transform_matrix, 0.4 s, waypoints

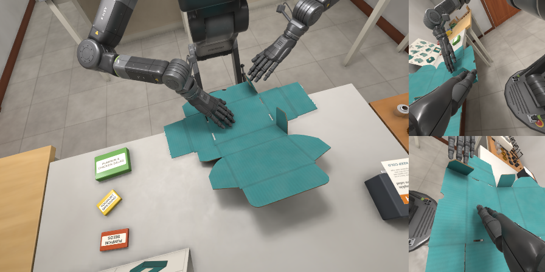R 340 -133 813, -7 -21 -98, 40 89 -22, 29, tips 55 104 74, 27 144 97, 4 153 102, -17 145 97, -39 121 87. L 199 165 830, 0 1 -100, -35 94 1, 28, tips 55 -104 74, 27 -143 97, 4 -151 104, -18 -145 97, -40 -123 86. Base. Camera 797 -138 1467, -49 -2 -87, 18 98 -12
right matrix: -0.914 0.399 -0.075 0.340 0.406 0.890 -0.206 -0.133 -0.016 -0.218 -0.976 0.813; gripper: 0.029; thumb: 0.055 0.104 0.074; index: 0.027 0.144 0.097; middle: 0.004 0.153 0.102; ring: -0.017 0.145 0.097; little: -0.039 0.121 0.087
left matrix: -0.938 -0.346 0.002 0.199 -0.346 0.938 0.010 0.165 -0.005 0.009 -1.000 0.830; gripper: 0.028; thumb: 0.055 -0.104 0.074; index: 0.027 -0.143 0.097; middle: 0.004 -0.151 0.104; ring: -0.018 -0.145 0.097; little: -0.040 -0.123 0.086
base: 0.000 0.000 0.000

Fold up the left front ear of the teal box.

right matrix: -0.906 0.402 -0.129 0.336 0.422 0.862 -0.281 -0.142 -0.002 -0.309 -0.951 0.800; gripper: 0.014; thumb: 0.056 0.104 0.074; index: 0.027 0.143 0.096; middle: 0.000 0.127 0.123; ring: -0.017 0.144 0.097; little: -0.040 0.124 0.084
left matrix: -0.916 -0.402 -0.015 0.198 -0.402 0.915 0.046 0.126 -0.005 0.049 -0.999 0.808; gripper: 0.030; index: 0.027 -0.143 0.098; middle: 0.005 -0.154 0.100
